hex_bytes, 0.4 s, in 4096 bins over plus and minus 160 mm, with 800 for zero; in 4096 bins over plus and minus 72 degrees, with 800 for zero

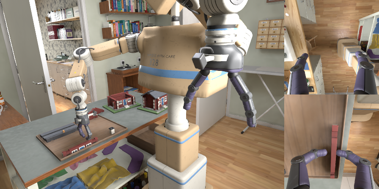R -334 531 945, 0 100 0, 70 0 -72, 22, tips 0 -19 130, 0 19 130. L 156 177 409, 0 100 0, -71 0 71, 126, tips 0 75 146, 0 -74 147. Base. Camera 575, -2 30 95, 100 5 0

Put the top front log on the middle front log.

7AE84184780180D7F9D3E8008008008008008007FA8027FD800800800000800800800800800800800800800
